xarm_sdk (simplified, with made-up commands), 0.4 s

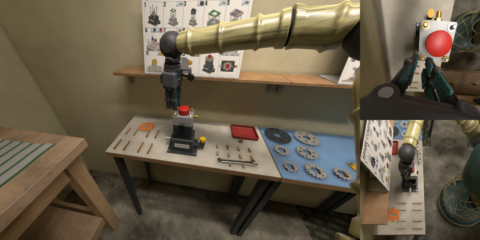R 675 43 220, 0 1 -100, -93 37 0, 19. Camera 138 2 509, 82 2 -57, 2 -100 0
arm.set_servo_cartesian([674.5, 42.6, 220.4, 179.9, 0.4, -111.9])
arm.set_gripper_position(147)

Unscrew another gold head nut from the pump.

arm.set_servo_cartesian([687.7, 30.5, 220.3, 179.5, 0.0, -159.1])
